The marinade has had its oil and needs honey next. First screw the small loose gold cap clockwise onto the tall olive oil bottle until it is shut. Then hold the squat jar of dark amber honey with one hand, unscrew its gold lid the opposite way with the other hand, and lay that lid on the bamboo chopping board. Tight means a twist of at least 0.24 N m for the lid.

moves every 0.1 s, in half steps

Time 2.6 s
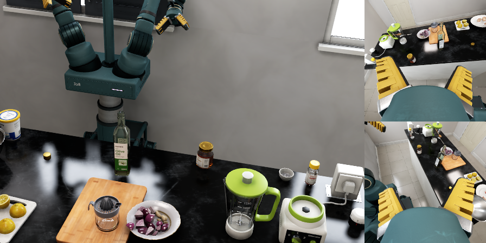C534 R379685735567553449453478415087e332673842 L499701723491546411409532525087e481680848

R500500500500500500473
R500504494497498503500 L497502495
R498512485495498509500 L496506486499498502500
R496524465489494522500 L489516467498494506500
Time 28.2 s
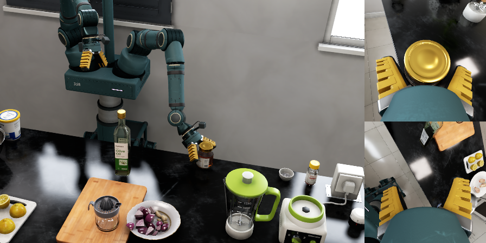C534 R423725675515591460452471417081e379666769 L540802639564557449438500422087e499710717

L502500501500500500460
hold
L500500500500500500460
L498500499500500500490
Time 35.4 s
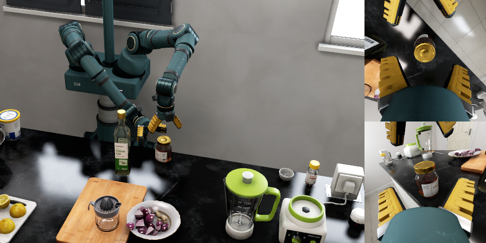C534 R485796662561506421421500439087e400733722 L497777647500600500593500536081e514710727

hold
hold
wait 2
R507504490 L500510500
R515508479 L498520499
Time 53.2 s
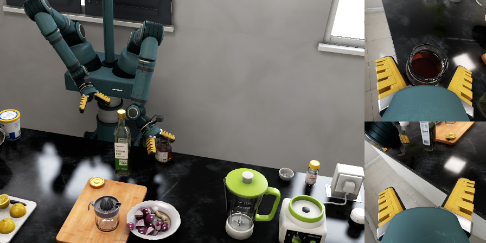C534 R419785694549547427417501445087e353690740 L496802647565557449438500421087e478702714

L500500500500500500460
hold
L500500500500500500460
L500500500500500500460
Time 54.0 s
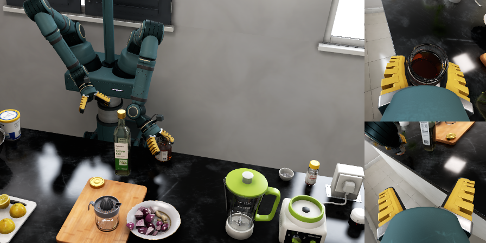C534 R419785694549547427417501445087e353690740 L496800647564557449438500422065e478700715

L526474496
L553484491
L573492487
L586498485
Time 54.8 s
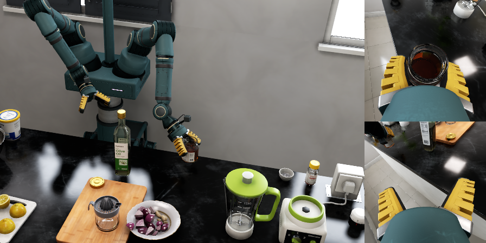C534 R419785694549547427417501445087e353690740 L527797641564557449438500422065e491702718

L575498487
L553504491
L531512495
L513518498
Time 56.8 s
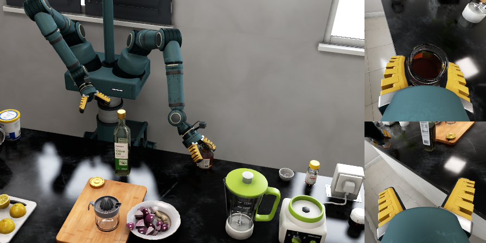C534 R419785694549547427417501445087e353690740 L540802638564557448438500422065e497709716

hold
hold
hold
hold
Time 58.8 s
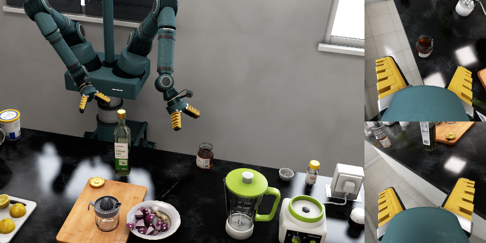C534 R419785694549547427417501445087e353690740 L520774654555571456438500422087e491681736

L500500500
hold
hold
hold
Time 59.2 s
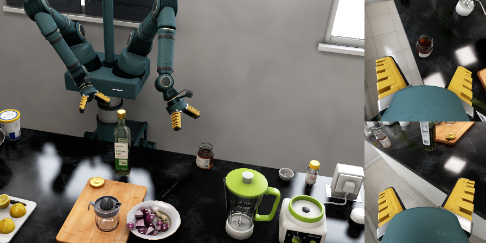C534 R419785694549547427417501445087e353690740 L520774654555571456438500422087e491681736

hold
hold
hold
hold
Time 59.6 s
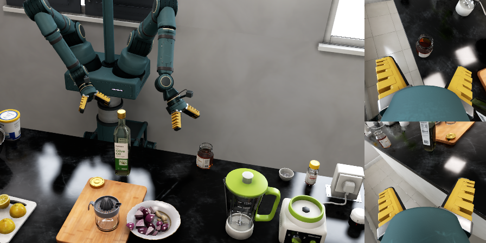C534 R419785694549547427417501445087e353690740 L520774654555571456438500422087e491681736

done
